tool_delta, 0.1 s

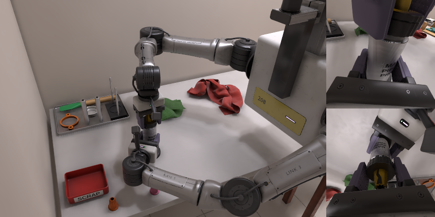R -45 584 734, 0 100 -1, -90 0 -44, 53. L -45 663 735, 25 7 97, 97 0 -25, 49. Base. Camera 742, 0 58 81, 100 -1 0

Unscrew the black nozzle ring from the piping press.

R500500500500500481489 L501500500500500500489 B500500500
